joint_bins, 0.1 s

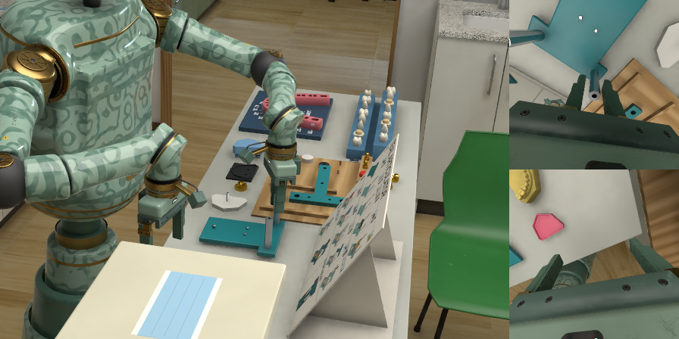R joints 70 64 -72 124 115 -113 96, 381 -278 121, 0 0 -100, 0 -100 0, 110. L joints 76 22 -83 91 107 -109 -42, 477 80 69, 0 0 -100, -59 81 0, 28. Torso joints 365. Base. Camera 1062 -1510 974, -34 83 -44, 92 40 4

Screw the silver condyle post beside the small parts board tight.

128 128 128 128 128 128 128 255 131 128 123 128 129 133 172 65 128 128 128 128
